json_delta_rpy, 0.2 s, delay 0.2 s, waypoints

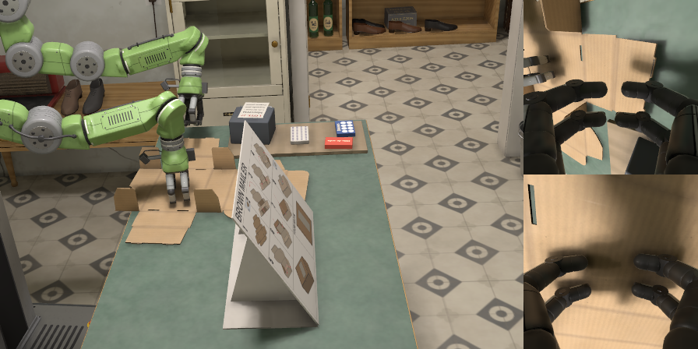R 557 -28 0, 1 1 -100, -24 97 1, 45, tips 18 -30 130, 18 31 130, -18 31 131, -18 -31 130. L 536 222 80, -3 -48 -88, -1 88 -48, 13, tips 18 18 127, 18 -11 125, -18 -12 125, -18 13 125. Base. Camera 1051 -1590 949, -15 86 -49, 99 13 -6

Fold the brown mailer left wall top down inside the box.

{"right": {"position": {"x": -3.1, "y": -0.8, "z": -13.2}, "rotation": {"roll": 0.4, "pitch": 0.7, "yaw": -0.1}, "grip": 0.43, "thumb": {"thumb_x": -0.5, "thumb_y": -2.3, "thumb_z": 3.3}, "index": {"index_x": 0.0, "index_y": 4.4, "index_z": 2.2}, "middle": {"middle_x": 0.0, "middle_y": 2.0, "middle_z": 1.2}, "ring": {"ring_x": 0.0, "ring_y": -4.4, "ring_z": 3.2}}, "left": {"position": {"x": -53.6, "y": -21.4, "z": 14.0}, "rotation": {"roll": 9.9, "pitch": 7.9, "yaw": -0.6}, "grip": 0.07, "thumb": {"thumb_x": 0.0, "thumb_y": -4.4, "thumb_z": 3.1}, "index": {"index_x": 0.0, "index_y": 1.5, "index_z": 5.5}, "middle": {"middle_x": 0.0, "middle_y": 0.8, "middle_z": 5.9}, "ring": {"ring_x": 0.0, "ring_y": -0.8, "ring_z": 5.9}}, "base": {"forward": 0.2, "left": 0.1, "turn_left": 0.0}}
